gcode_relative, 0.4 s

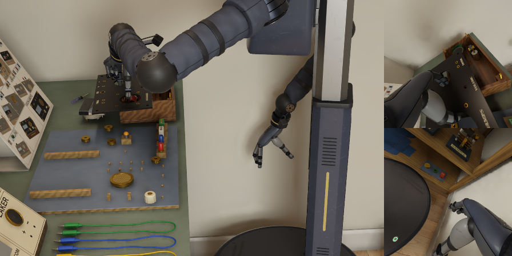R 70 -264 533, -33 -3 -94, 94 7 -33, 96, tips 15 -12 123, 21 106 124, 4 106 125, -13 107 122, -28 104 102. L 488 94 938, 2 1 -100, -45 89 0, 71, tips 16 -4 125, 23 -89 126, 7 -91 125, -10 -43 56, -22 -42 51. Base. Camera -96 1771 1658, 20 -88 -44, -98 -21 -4

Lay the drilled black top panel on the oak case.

T2 G91 G1 X-15.0 Y-93.1 Z8.0 A0.0 B-0.4 C0.5 S56.3
